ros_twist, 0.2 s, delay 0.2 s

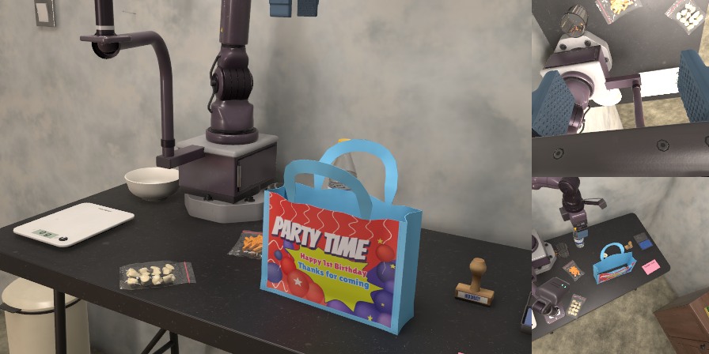R 267 -210 490, 0 0 -100, 0 -100 0, 94. Camera 762 -1182 504, -47 83 -29, 87 50 2

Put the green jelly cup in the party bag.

twist: {linear: {x: 0.140, y: 0.042, z: -0.070}, angular: {x: 0.00, y: 0.00, z: 0.00}}
gripper: {position: 0.094}
